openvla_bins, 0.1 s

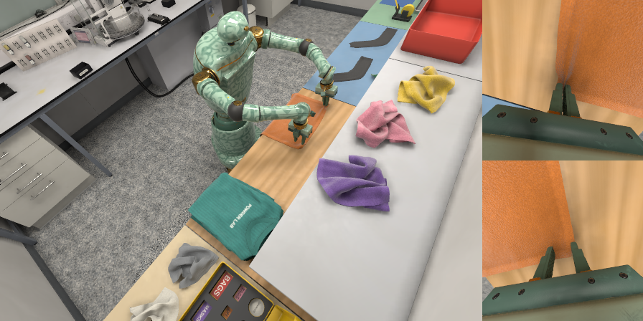R 309 -106 1255, 17 57 81, 79 41 -45, 32. L 499 -337 1402, 24 60 76, -77 -36 52, 4. Base. Camera 1054, -12 -55 -82

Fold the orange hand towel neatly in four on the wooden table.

128 129 128 128 128 128 74 128 128 128 128 128 128 0 128 128 128
